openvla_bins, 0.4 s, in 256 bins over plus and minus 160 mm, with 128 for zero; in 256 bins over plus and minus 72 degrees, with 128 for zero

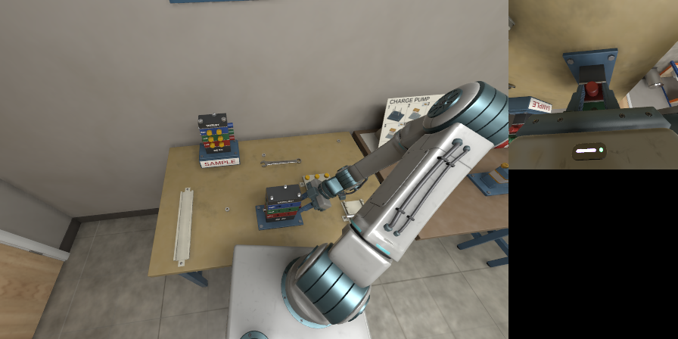R 180 146 798, -63 52 57, 13 80 -59, 33. Base. Camera 808, 0 -59 -80

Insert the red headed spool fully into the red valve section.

139 125 127 128 128 128 76 128 128 128
